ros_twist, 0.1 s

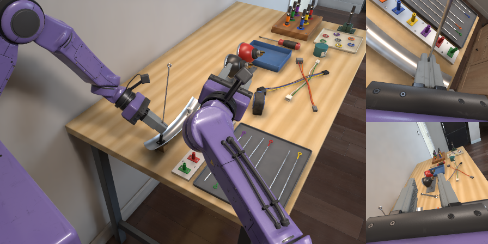R 589 -81 335, 92 38 -5, 36 -90 -25, 40. L 536 128 78, 37 -71 -60, -78 -58 22, 2. Camera 61 -434 742, 53 53 -66, 70 -71 0

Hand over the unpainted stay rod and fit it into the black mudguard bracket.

right_twist: {linear: {x: 0.000, y: 0.000, z: 0.000}, angular: {x: 0.00, y: 0.00, z: 0.00}}
right_gripper: {position: 0.040}
left_twist: {linear: {x: 0.017, y: 0.004, z: 0.085}, angular: {x: -0.05, y: -0.05, z: 0.02}}
left_gripper: {position: 0.000}
